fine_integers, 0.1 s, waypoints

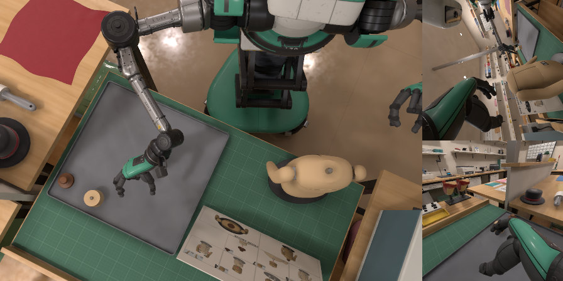R 592 -458 129, 63 -3 -78, 3 -100 7, 76, tips 15 1 125, 24 92 126, 6 93 125, -10 40 66, -21 39 60. L 409 258 334, 92 -26 -28, 18 95 -26, 46, tips 15 -17 125, 24 -77 126, 6 -78 125, -10 -40 66, -21 -39 60. Base. Camera 642 -234 1187, -20 0 -98, -3 100 0
59161,-45782,12924,29128,845,10245,7602,1514,137,12465,2393,9209,12558,581,9269,12528,-968,3993,6644,-2149,3918,5960,40935,25829,33394,-75,18718,-3812,4571,1519,-1672,12454,2373,-7723,12562,604,-7763,12538,-1002,-4013,6586,-2145,-3931,5961,0,0,0

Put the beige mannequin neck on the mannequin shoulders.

59246,-49008,11714,28923,-202,10466,7520,1527,110,12462,2396,9205,12560,582,9253,12527,-978,4005,6634,-2054,3920,5965,40941,25824,33403,-78,18724,-3810,4602,1511,-1699,12451,2371,-7725,12560,600,-7693,12533,-960,-4027,6533,-2129,-3952,5888,-36,-12,-5
